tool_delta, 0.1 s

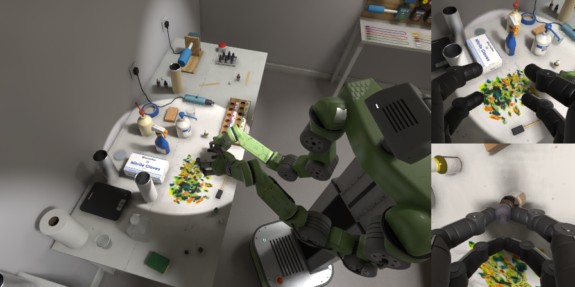R 12 1260 854, -35 90 27, 72 44 -53, 11, tips 19 -13 146, 18 14 146, -18 6 143, -18 -5 143. L -26 893 554, -58 58 57, 70 0 72, 44, tips 18 30 147, 18 -30 147, -18 -30 147, -18 30 146. Base. Camera 1328, 1 82 58, 100 -1 0

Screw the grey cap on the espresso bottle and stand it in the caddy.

R501500502500500500489t500515493i501479491m500487493r500513493 L500500500500500500499t500500500i500501500m500500499r500500500 B500500500
